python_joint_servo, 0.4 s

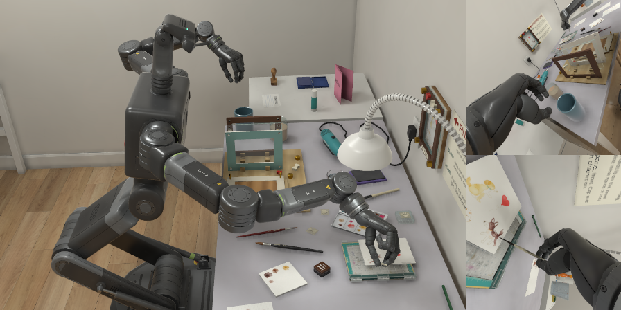R joints 89 47 -86 75 26 -76 33, 661 -466 84, -5 -69 -72, 99 -13 7, 3, tips 15 36 125, 24 53 125, 6 55 125, -10 40 65, -21 39 58. L joints 97 130 -75 119 141 -67 -57, 259 441 217, 22 -20 -96, -71 64 -29, 22, tips 15 -28 124, 24 -65 125, 6 -65 125, -10 -41 66, -21 -39 60. Torso joints 182. Base. Camera 350 -1572 1117, -5 85 -53, 100 2 -5
right.servo_j([1.550, 0.827, -1.506, 1.313, 0.453, -1.320, 0.572])
right.gripper.move(0.003)
right.move_thumb(0.015, 0.036, 0.125)
right.move_index(0.024, 0.053, 0.125)
right.move_middle(0.006, 0.055, 0.125)
right.move_ring(-0.010, 0.040, 0.065)
right.move_little(-0.021, 0.039, 0.058)
left.servo_j([1.696, 2.265, -1.316, 2.081, 2.463, -1.171, -0.990])
left.gripper.move(0.022)
left.move_thumb(0.015, -0.028, 0.124)
left.move_index(0.024, -0.065, 0.125)
left.move_middle(0.006, -0.065, 0.125)
left.move_ring(-0.010, -0.041, 0.066)
left.move_little(-0.021, -0.039, 0.060)
torso.move(0.182)
base.move(0.000, 0.000, 0.000)

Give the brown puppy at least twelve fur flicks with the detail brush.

right.servo_j([1.552, 0.833, -1.501, 1.340, 0.452, -1.342, 0.576])
right.gripper.move(0.000)
right.move_thumb(0.015, 0.038, 0.124)
right.move_index(0.024, 0.051, 0.125)
right.move_ring(-0.010, 0.040, 0.064)
right.move_little(-0.021, 0.039, 0.059)
left.move_index(0.023, -0.065, 0.125)
